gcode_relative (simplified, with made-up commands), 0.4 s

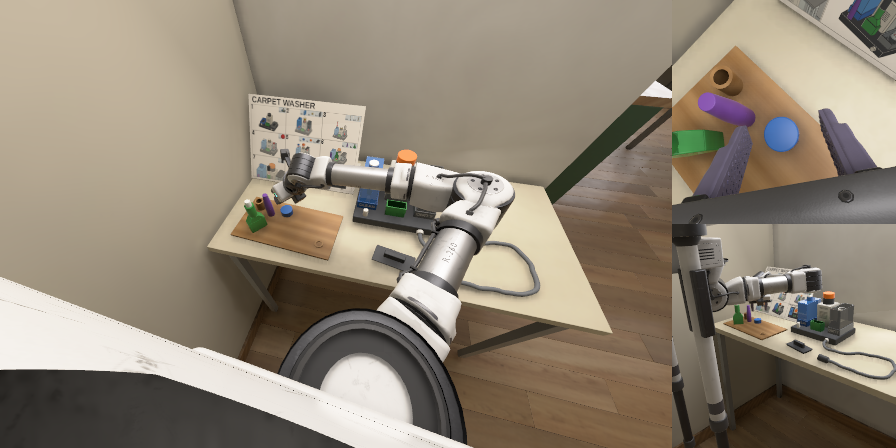R 690 322 852, 31 48 -82, 83 -55 -1, 61. Base. Camera 241 21 1379, 58 17 -80, 28 -96 0

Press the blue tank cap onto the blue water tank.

G91 G1 X-3.9 Y7.2 Z-21.1 A-0.2 B0.0 C2.6 S61.0
